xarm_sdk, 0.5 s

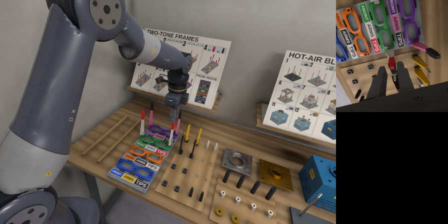R 398 -377 165, -1 -1 -100, 85 -52 0, 22. Camera -154 -221 568, 81 -19 -55, -18 -98 8
arm.set_servo_cartesian([398.0, -376.7, 165.2, -179.8, 0.6, 58.5])
arm.set_gripper_position(167)

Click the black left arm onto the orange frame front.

arm.set_servo_cartesian([391.5, -383.6, 183.4, -179.8, 0.6, 79.1])
